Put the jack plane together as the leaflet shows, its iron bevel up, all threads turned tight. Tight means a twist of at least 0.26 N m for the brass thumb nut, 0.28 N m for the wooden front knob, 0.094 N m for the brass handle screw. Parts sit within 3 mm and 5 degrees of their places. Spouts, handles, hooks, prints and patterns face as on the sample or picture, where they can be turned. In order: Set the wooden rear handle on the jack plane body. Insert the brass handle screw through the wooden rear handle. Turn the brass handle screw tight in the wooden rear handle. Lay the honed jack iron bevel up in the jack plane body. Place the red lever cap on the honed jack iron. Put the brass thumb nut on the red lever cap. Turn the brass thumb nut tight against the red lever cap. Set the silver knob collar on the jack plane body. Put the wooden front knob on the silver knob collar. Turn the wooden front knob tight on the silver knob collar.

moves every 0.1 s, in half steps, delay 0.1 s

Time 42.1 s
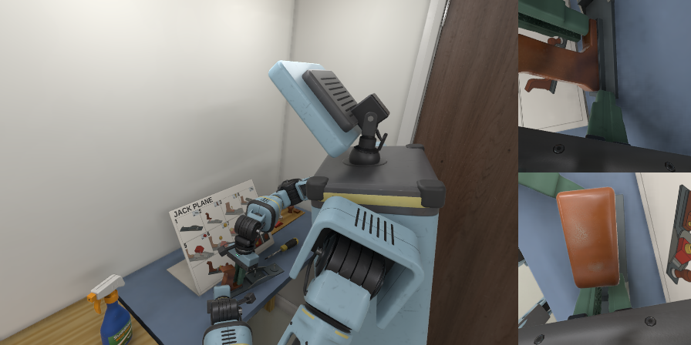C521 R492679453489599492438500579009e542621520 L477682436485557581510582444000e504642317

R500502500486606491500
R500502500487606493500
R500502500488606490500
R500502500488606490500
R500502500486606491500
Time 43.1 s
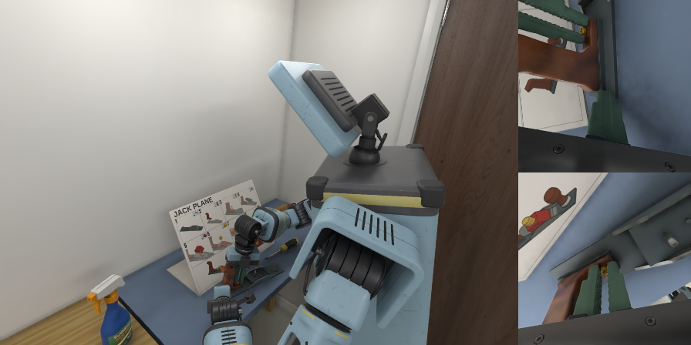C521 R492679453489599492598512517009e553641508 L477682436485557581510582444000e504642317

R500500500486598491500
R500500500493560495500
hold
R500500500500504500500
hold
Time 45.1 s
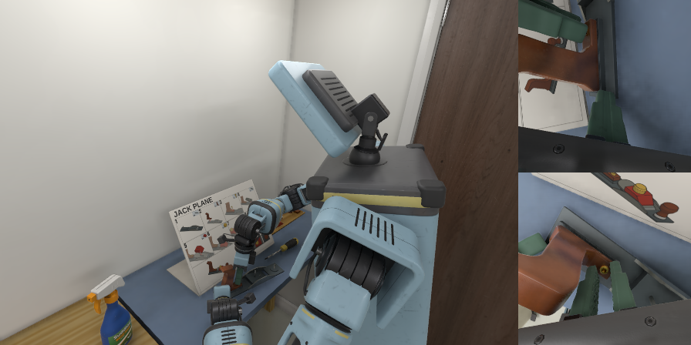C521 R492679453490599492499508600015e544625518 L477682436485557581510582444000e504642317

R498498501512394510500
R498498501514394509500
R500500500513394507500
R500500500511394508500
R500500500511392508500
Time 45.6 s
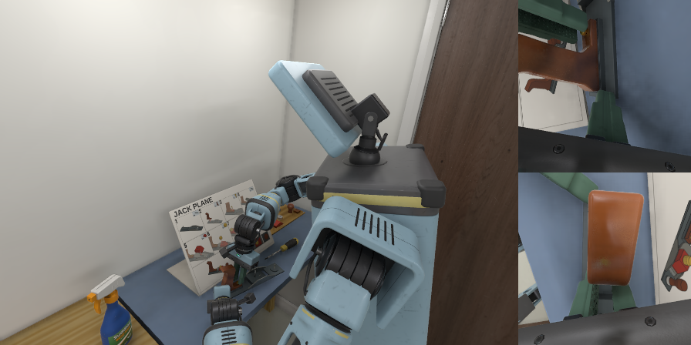C521 R492678453490599492414495551015e539616521 L477682436485557581510582444000e504642317

R500500500513392507500
R500500500513394507500
R498500501511394508500
R500500500511394508500
R500500500512394510500e481462499
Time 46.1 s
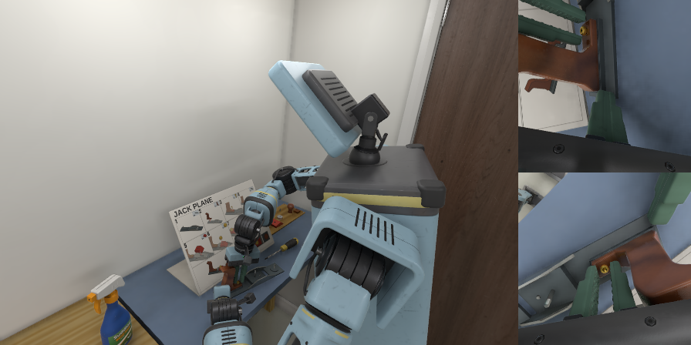C521 R491678453490599492413487453015e534607522 L477682436485557581510582444000e504642317

R500500500512392510500
R498500501513392507500
R500500500513394507500
R498500501513394507500
R500502500513394507500
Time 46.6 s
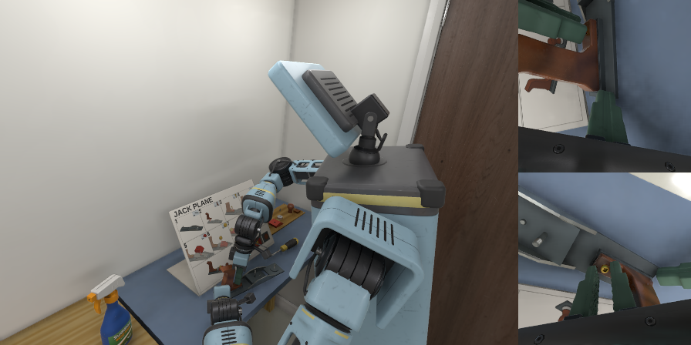C521 R492678453490599492496492400015e530597521 L477682436485557581510582444000e504642317

R500502500511394508500
R500502500511394508500
R498502501511400508500
R498502501507438505500
hold
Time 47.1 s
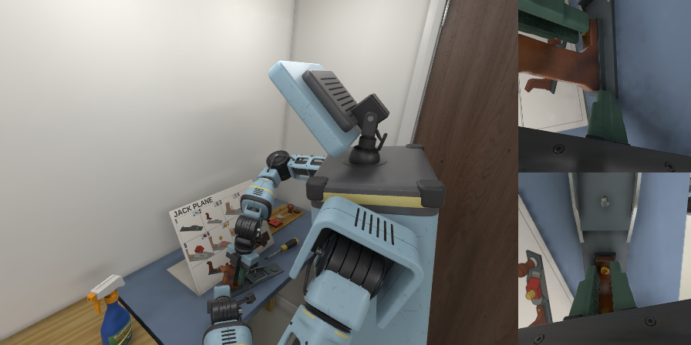C521 R491679453490599492579503439015e527590519 L477682436485557581510582444000e504642317

hold
R500500500500500500500
hold
R500500500500500500497
R499502498500500500496
R499504498499508498500
R502502499495544496500
R502500499490584494500
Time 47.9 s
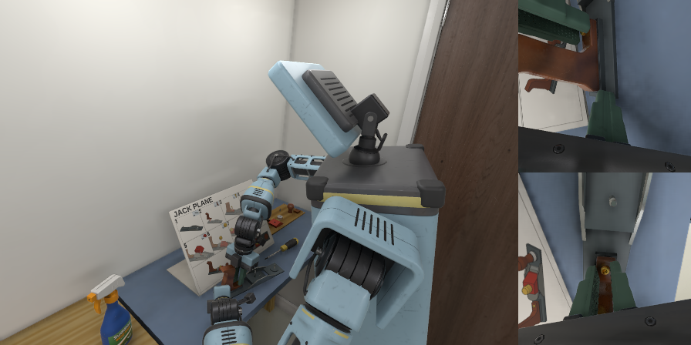C521 R491679453490599492580504440015e526590519 L477682436485557581510582444000e504642317

R500500500487602493500
R498500501489604492497
R498500501489604492500e511524503
R500500500487604493500
R500502500487606493500
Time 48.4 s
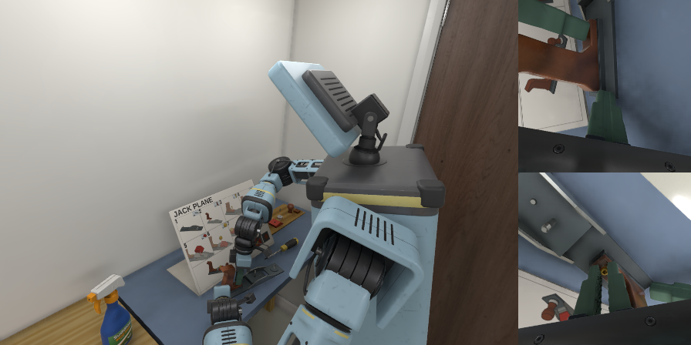C521 R492679453490599493502493400009e529597521 L477682436485557581510582444000e504642317

R500502500486606491500
R500502500486606491500
R500502500489604492500
R500502500489604492500
R500502500486606491500e514526502
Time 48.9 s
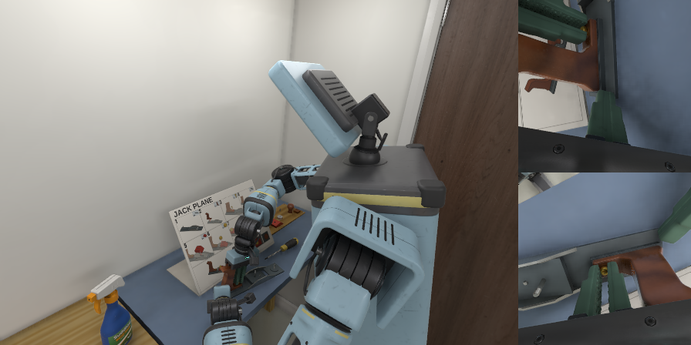C521 R492679453490599493417487446009e534606522 L477682436485557581510582444000e504642317

R500502500486604491500
R500502500487604493500
R500502500489606492500
R500502500488606490500
R500502500486604491500
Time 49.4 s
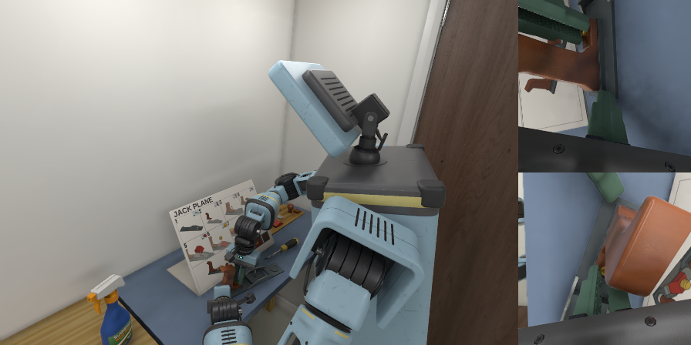C521 R491679453490599492410494543009e538614521 L477682436485557581510582444000e504642317

R500502500487604493500
R500502500489604492500
R500502500488606490500
R500502500488606490500
R500502500489604492500e516530487
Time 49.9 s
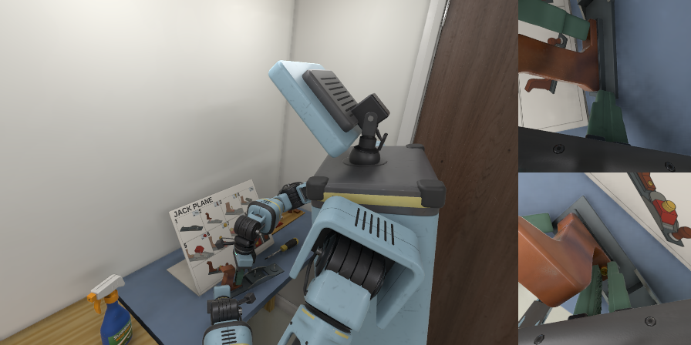C521 R491679453490599492488507599009e543624518 L477682436485557581510582444000e504642317

R500502500487604493500
R500502500487604493500
R500502500488604490500
R500502500488604490500
R500502500487606493500
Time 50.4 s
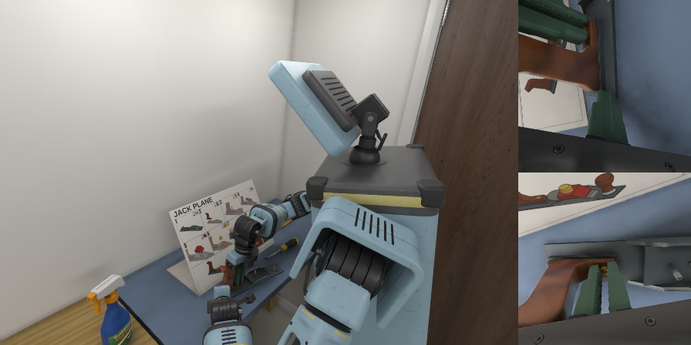C521 R492679453490599493577513562009e548634513 L477682436485557581510582444000e504642317

R500502500487606493500
R500502500488604490500
R500502500488598490500
R500502500493560495500
R500502500497520499500
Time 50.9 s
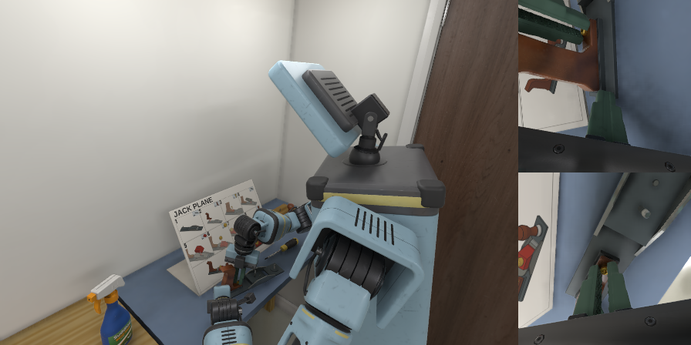C521 R492680453490599492595507468009e554644505 L477682436485557581510582444000e504642317

hold
hold
R500498500500498500506
R500494500502492499500
R497492499506454503500
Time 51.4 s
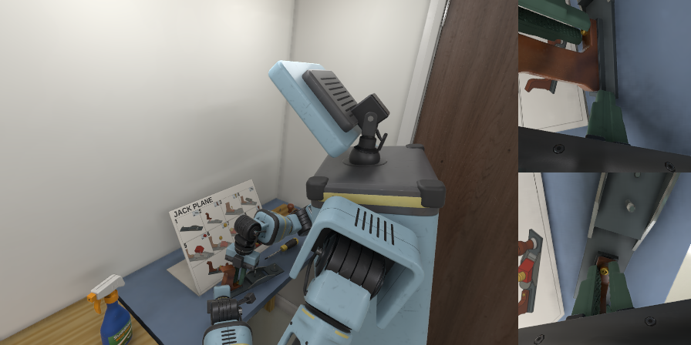C521 R492680453490599492591506460015e555644504 L477682436485557581510582444000e504642317

R499496498508414507500
R498500501511398508500
R498500501512396510500
R500500500511394508500
R500500500511396508500
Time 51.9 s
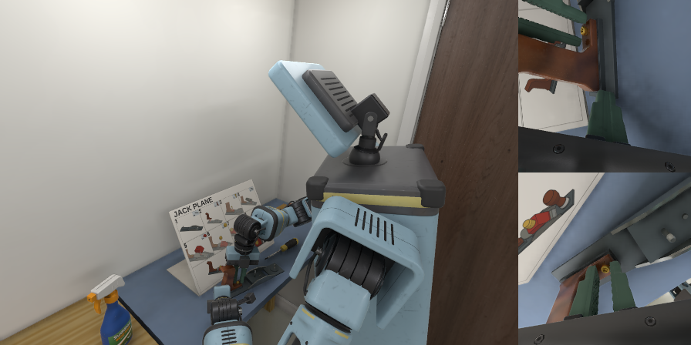C521 R491679453489599492594512532015e550637511 L477682436485557581510582444000e504642317

R500500500511396508500
R500500500511396508500
R500500500512396510500
R500500500512396510500
R500500500513394507500
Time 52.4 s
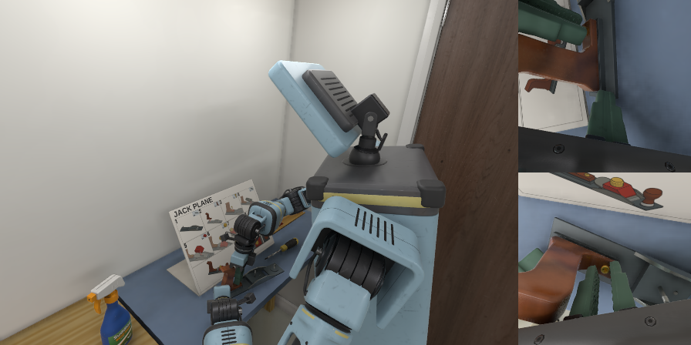C521 R492679453489599492522510597015e545627517 L477682436485557581510582444000e504642317

R500500500513394507500
R498500501511396508500
R498500501511396508500
R500500500511396508500
R500500500511394508500
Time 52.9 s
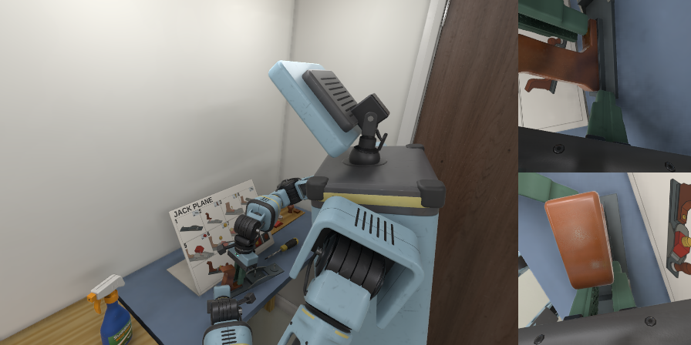C521 R491679453490599492429498571015e540618521 L477682436485557581510582444000e504642317

R500500500511394508500e480460506
R500500500512396510500
R500500500512396510500
R500500500513396507500
R498500501513396507500
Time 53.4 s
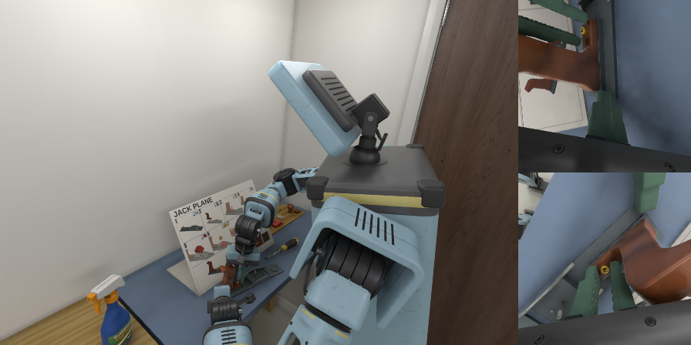C521 R492679453489599492403487478015e535608522 L477682436485557581510582444000e504642317

R498500501513394507500
R500500500513394507500
R500500500511396508500
R500500500511396508500
R500500500511394508500
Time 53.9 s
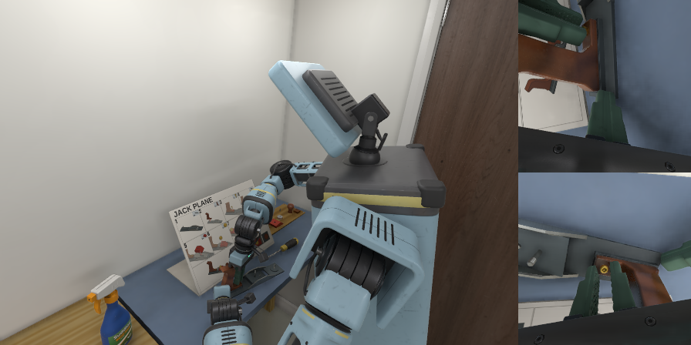C521 R491678453490599492468489406015e531600521 L477682436485557581510582444000e504642317

R500502500513394507500
R498502501513396507500
R498502501511396508500
R500504500511402508500
R500504500507440505500
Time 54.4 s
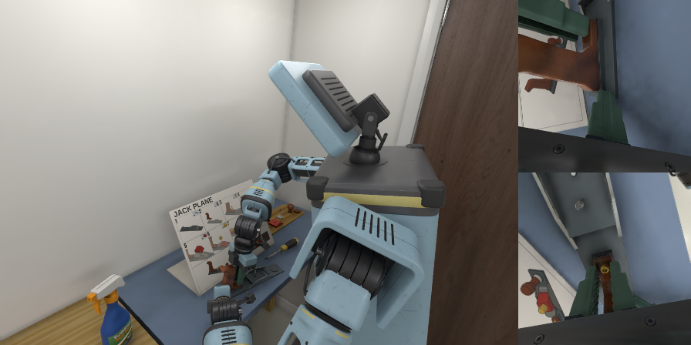C521 R491679453490599492563500422015e527592520 L477682436485557581510582444000e504642317

R500500500503480501500
R500500500500496500500
hold
R500500500
R500500500500502500497
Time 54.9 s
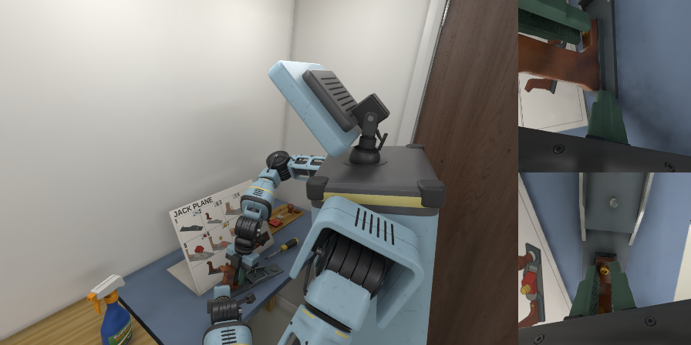C521 R492679453490599492582504443015e527590519 L477682436485557581510582444000e504642317

hold
R500502500499508498497
R498502501495544496500
R500502500490584494500
R501502502489602492500e511524508
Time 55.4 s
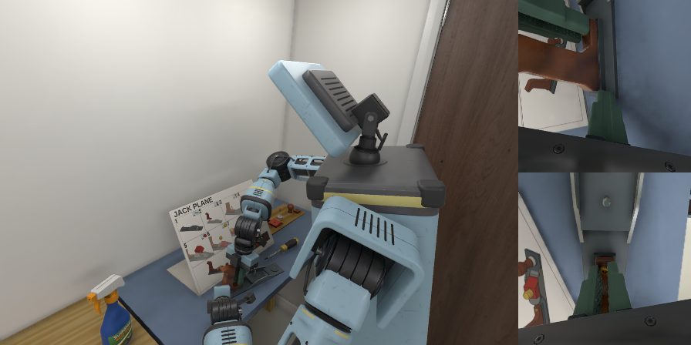C521 R491679453490599492572502431010e527592519 L477682436485557581510582444000e504642317

R501502502489606492500
R500502500489606492500
R500502500486604491500
R500502500486604491500
R500502500489604492500
